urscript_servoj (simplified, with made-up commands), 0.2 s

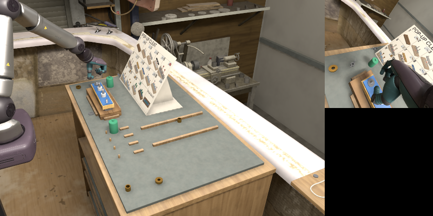R joints -56 31 -21 100 17 15 -3, 490 361 117, -1 2 -100, 87 49 0, 23, tips 17 21 107, 17 73 107, 6 43 74, -10 40 66, -21 40 59. Torso joints 706. Base. Camera 198 -1053 792, 36 77 -52, 91 -42 0
servoj([-0.9827, 0.5432, -0.3659, 1.7392, 0.3016, 0.2545, -0.0492])
rq_move(195)
set_thumb([0.017, 0.021, 0.107])
set_index([0.017, 0.073, 0.107])
set_middle([0.006, 0.043, 0.074])
set_ring([-0.010, 0.040, 0.066])
set_little([-0.021, 0.040, 0.059])
set_torso([0.706])
set_base([0.000, 0.000, 0.0000])

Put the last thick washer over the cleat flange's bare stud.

servoj([-1.0190, 0.5392, -0.4063, 1.7311, 0.2820, 0.2787, -0.0294])
rq_move(194)
set_thumb([0.017, 0.020, 0.107])
set_index([0.016, 0.073, 0.107])
set_little([-0.021, 0.039, 0.059])
